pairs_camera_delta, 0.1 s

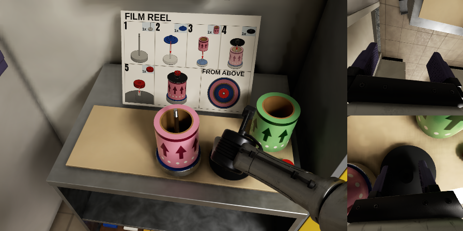R 159 94 760, 20 12 97, 96 19 -22, 48. L -402 -100 580, 5 66 75, 99 8 -14, 94. Base. Camera 1607, -5 -66 -75

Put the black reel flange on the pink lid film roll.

R: position x=+2 y=+4 z=+13 rotation rx=+0.0 ry=+0.0 rz=-0.1 grip=-1 | L: position x=+0 y=+0 z=+0 | base forward=+0 left=+0 turn_left=+0.0
